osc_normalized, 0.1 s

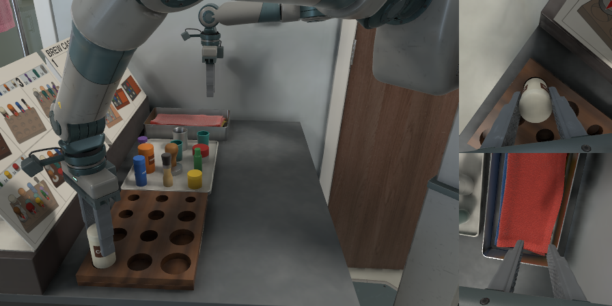R 732 103 143, 0 0 -100, 75 -66 0, 39. L 280 713 78, 0 0 -100, 100 6 0, 44. Base. Camera -319 894 571, 68 -57 -46, -64 -77 1

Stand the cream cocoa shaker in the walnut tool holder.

[0.000, 0.000, 0.000, 0.000, 0.000, 0.000, 0.40, 0.001, 0.000, -0.013, 0.000, 0.000, 0.000, 0.39, 0.000, 0.000, 0.000]
